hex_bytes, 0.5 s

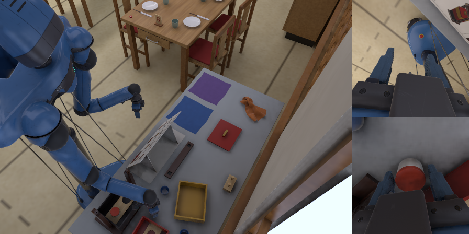R -135 1501 405, 0 100 0, 44 0 -90, 65. L -247 1341 986, 0 100 0, -6 0 -100, 60. Base. Camera 1531, 0 82 58, 100 0 0

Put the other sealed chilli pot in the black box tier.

8008007FA8008008007F78008008008008008005CA800800800
